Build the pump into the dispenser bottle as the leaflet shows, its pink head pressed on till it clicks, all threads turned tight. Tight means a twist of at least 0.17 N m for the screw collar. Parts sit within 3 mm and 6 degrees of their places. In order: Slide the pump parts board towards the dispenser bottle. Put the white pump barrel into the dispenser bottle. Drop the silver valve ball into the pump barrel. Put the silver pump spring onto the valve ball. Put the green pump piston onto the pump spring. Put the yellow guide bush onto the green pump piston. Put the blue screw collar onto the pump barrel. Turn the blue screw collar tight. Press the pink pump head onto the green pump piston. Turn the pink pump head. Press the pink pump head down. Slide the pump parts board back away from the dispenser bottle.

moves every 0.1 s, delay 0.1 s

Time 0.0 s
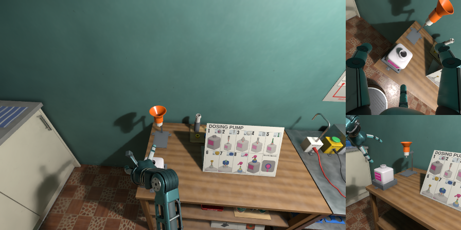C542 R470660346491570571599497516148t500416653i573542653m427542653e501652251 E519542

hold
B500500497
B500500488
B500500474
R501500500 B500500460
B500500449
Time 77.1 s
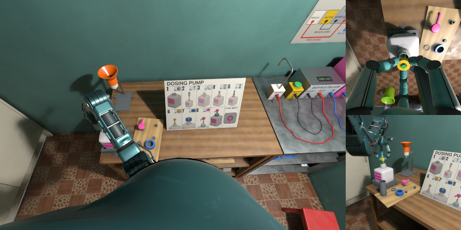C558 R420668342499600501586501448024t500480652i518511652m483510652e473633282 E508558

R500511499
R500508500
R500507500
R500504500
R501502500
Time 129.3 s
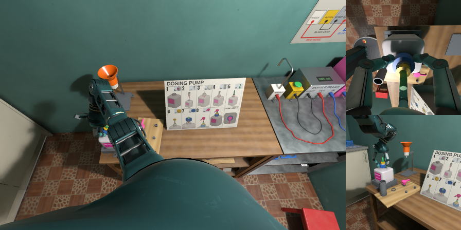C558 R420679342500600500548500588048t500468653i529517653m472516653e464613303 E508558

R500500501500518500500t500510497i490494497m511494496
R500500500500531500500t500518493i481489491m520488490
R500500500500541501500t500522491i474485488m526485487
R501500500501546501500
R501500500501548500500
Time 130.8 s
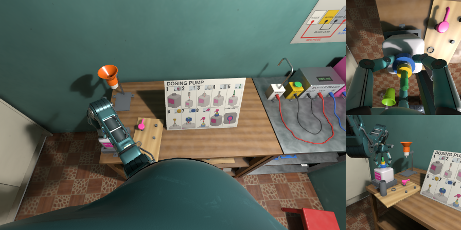C558 R420680342500600500584500446045t500470652i527516652m473515652e474634281 E508558

hold
R501500500t500515494i480489491m520489491
Rt500505499i493496498m507496498
Rt500499500i499500500m499500500
Rt500498500i501500500
Rt500497500m499500500
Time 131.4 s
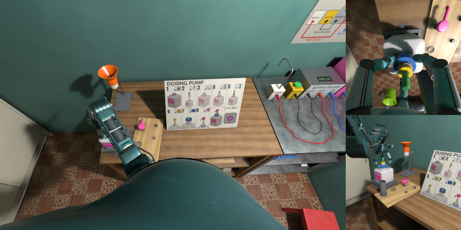C558 R420679342500600500584500445047t500471652i529517653m472516653e474634281 E508558

Rt500497500i501501500m499501500
Rt500496500i503502500m497502500
hold
Rt500498500i501501500
Rt500499500
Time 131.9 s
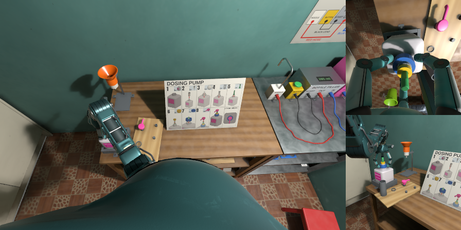C558 R420680342500600500583500444056t500465652i532519653m468518653e474635281 E508558

Rt500499500
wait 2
R500486500t500505500i495497500m505497500
R500470500
R501455500501501501500
R504453501503502502500t500505499i493496498m507496498
R515472504508503505500t500501500i499499500m501499500
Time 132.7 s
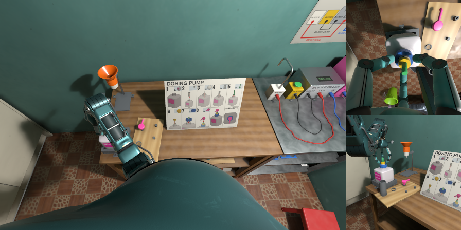C558 R420669342499600501583501444047t500468652i528516653m472516653e473633282 E508558

R529498508512505508500
R540520511514506510500
R545530513514507510500
R546536513511509507500
R544537513508511505500
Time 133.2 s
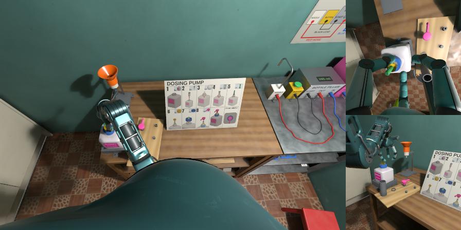C558 R434668347487597521576523439044t500470652i526515653m474515653e485642271 E508558

R540537513506512504500
R536534512505512503500
R529529510503510502500
R521524507502508501500
R512518504
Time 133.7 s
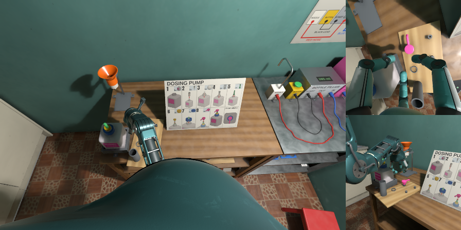C558 R454685354485593533561535429044t500470652i526515653m474515653e495646260 E508558

R506512501501502500500
R501506500
R500503500
hold
hold
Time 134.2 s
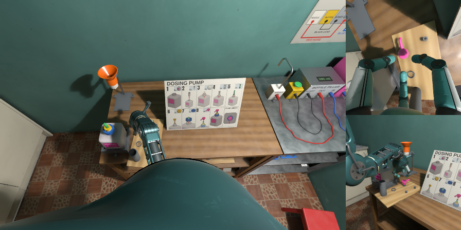C558 R457691355486593535557536427044t500470652i526515653m474515653e496646259 E508558

hold
R498503502497500499500
R497506505493500497500
R496510508489500495500
R496512510486500494500
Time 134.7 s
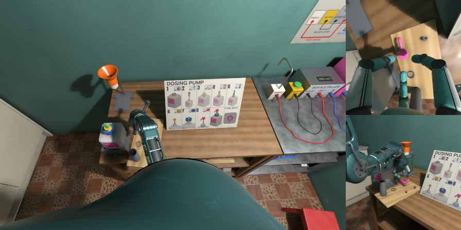C558 R456693356489595529558530425044t500470652i526515653m474515653e495645262 E508558

R496513511485500494500
R496512510485500494500
R497511508487500495500
R498509506490499496500
R498509504494500498500
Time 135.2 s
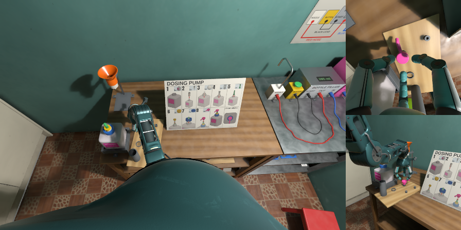C558 R455699360498600505560505420044t500470652i526515653m474515653e489639279 E508558

R499510502497500499500
R499512501
R500512501
R500512500500500500500
R500510500
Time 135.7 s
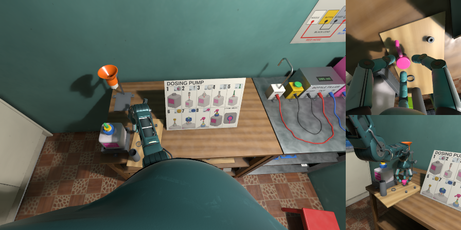C558 R454705361500600500561501420044t500470652i526515653m474515653e487636285 E508558

R500506501
hold
hold
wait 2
Rt500505500i495497500m504497500
hold
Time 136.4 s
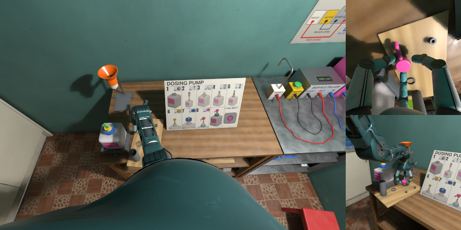C558 R454707361500600500560500420044t500470652i526515653m474515653e486636286 E508558

Rt500505500i495497500m505497500
Rt500505500i495497500m505497500
Rt500505500i495497500m505497500
Rt500504498i494497497m506497497
Rt500514494i482490490m518489490
Rt500523488i471483481m529483481
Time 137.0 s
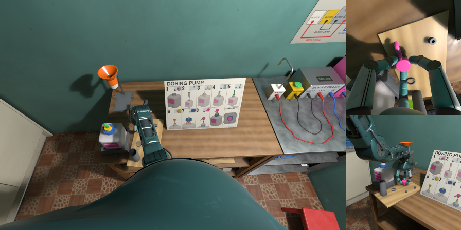C558 R454707361500600500560501420031t500476653i520512653m479512653e486636286 E508558

Rt500526486i469482478m532482478
hold
hold
R500490500
R500480499500499500500
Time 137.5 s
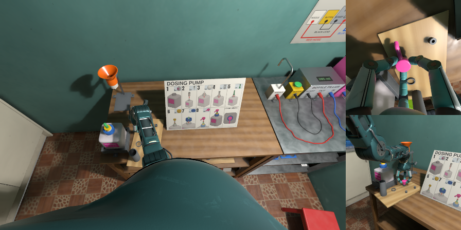C558 R454707361500600500560500420028t500477652i519511652m480511652e486636286 E508558

R498473498502494500500
R497473497505488501500
R493473495507485501500
R490473493507483501500
R486474491507483501500
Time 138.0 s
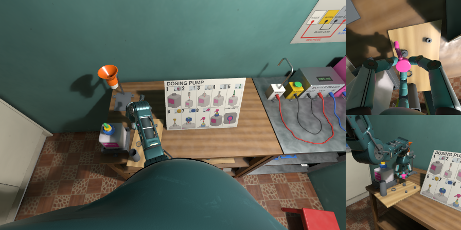C558 R453695360498600507571506429028t500477652i519511652m480511652e488638281 E508558

R484475491507483501500
R483476490507483501500
R483475490507483502500
R484475490506483502500
R484474491506483501500
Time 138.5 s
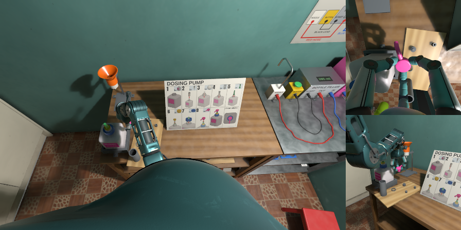C558 R445682355493598519588515455028t500477652i519511652m480511652e488640276 E508558

R483475491507483501500
R483476490506483501500
R485478491502483499500
R486479493498483496500
R486480494495482495500
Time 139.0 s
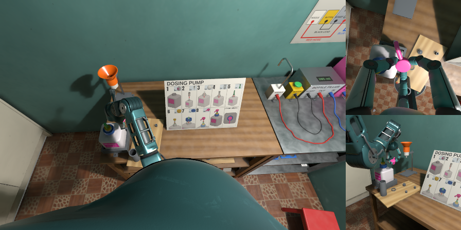C558 R436670351485596525597519485028t500477652i519511652m480511652e487640277 E508558

R486480494494482494500
R486480494495483494500
R486480493495483494500
R486481492495483494500
R486481493495483494500
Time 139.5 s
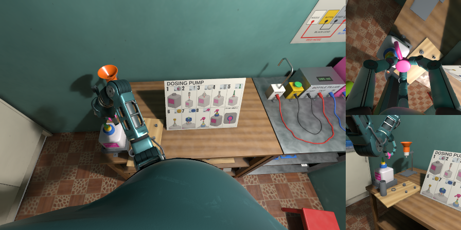C558 R429659347489599513598509515028t500477652i519511652m480511652e479632288 E508558

R486483493495483494500
R487485494495483494500
R490491495495485495500
R492496496496487495500
R493506496497492497500
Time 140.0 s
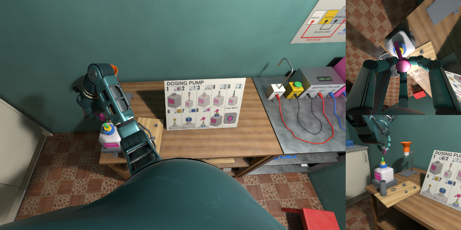C558 R423652343497600503590501543028t500477652i519511652m480511652e471622297 E508558

R494513496499496499500
R496514497
R498510499
R499505500500500500500
R500502500
